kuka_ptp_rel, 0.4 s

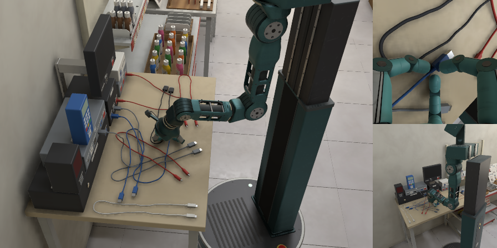R joints 0 -5 112 -18 -77 163, 368 -99 9, -19 -45 -87, -97 -7 25, 17, tips 0 -17 136, 14 8 136, -14 8 136. Torso joints 715. Base. Camera 654 1071 1220, -21 -69 -69, -96 28 1

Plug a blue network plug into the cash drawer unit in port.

PTP_REL {A1 0.10, A2 0.30, A3 -3.15, A4 -0.13, A5 2.56, A6 0.77}
GRIP(0.0)
SET_thumb({thumb_x 0.0, thumb_y 4.8, thumb_z 0.1})
SET_index({index_x -3.5, index_y -2.1, index_z 0.7})
SET_middle({middle_x 3.8, middle_y -1.9, middle_z 0.5})
